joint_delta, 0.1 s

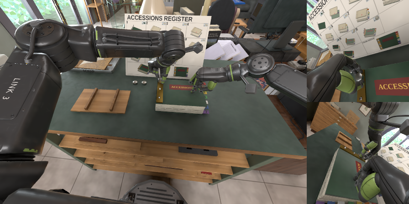R joints 82 53 -80 96 126 -50 -50, 496 -116 69, 7 35 -93, 20 91 36, 0, tips 21 44 80, 17 48 124, 6 44 75, -10 40 66, -20 34 61. L joints 106 13 -101 89 69 -90 100, 545 26 81, 0 0 -100, -91 -42 0, 16, tips 16 -31 124, 24 -62 125, 6 -63 126, -10 -40 62, -21 -40 56. Torso joints 324. Base. Head 7 49. Camera 98 8 430, 65 8 -75, 12 -99 0

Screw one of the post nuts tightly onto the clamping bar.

R494498493499493501498500t500500500i500500500m500499499r500500500l500500500 L491593514570487663248485t500484495i499509497m500507497r500500497l500500498 B500500500
